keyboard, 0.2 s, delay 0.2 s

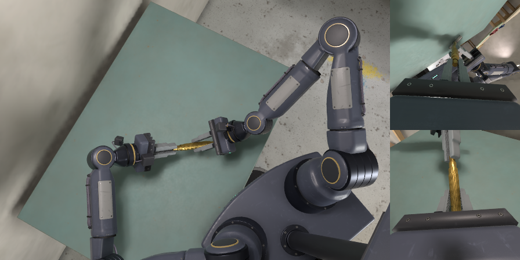R 7 1144 213, -81 56 -19, -23 0 97, 22. L -72 1107 194, 87 45 20, 19 -69 70, 12. Base. Camera 1212, 0 97 22, 100 0 0

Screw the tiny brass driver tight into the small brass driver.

R> x22 L> i3 e1 z15
